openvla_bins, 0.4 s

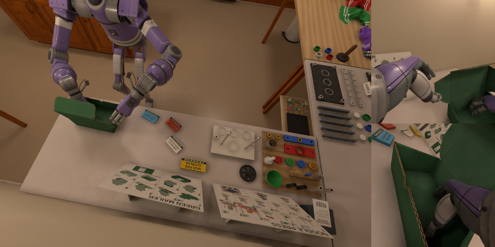R -562 -49 1081, -5 44 90, 51 78 -36, 96, tips 15 -12 122, 21 106 124, 5 110 125, -13 106 121. L -335 -44 853, -67 39 64, 21 -72 66, 50, tips 15 -14 125, 21 -79 126, 4 -79 125, -13 -80 122. Base. Camera 1826, 5 -41 -91

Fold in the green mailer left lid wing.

128 128 128 128 128 128 240 128 128 128 128 128 128 127 126 128 128 128 128 129 188 151 175 91 137 133 128 128 128 128 128 128 128 128 128 128 128 128 128 128 128
